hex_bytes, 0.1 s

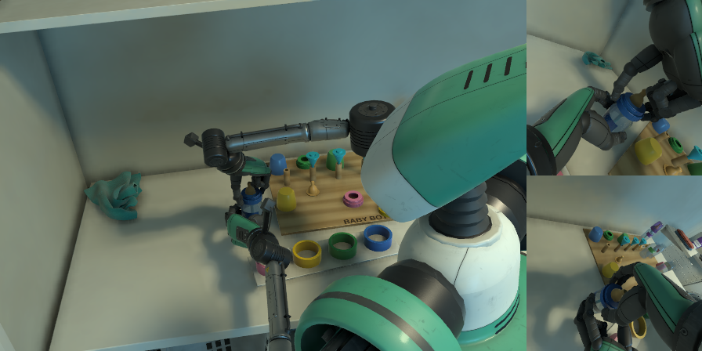R -80 761 1006, 0 100 1, 67 0 75, 50, tips 16 13 124, 24 77 125, 6 79 125, -10 43 56, -22 42 51. L -79 812 1002, 26 33 91, 96 0 -27, 46, tips 16 -16 124, 24 -76 125, 7 -77 125, -10 -43 56, -22 -42 51. Base. Camera 883, -4 57 82, 100 6 0

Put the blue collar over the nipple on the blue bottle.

8077FE80080C8016186718017D58008008427FF8008347FF800800800800800800800800800800800800AD6800800800800800800800800800800800800800800800800800800
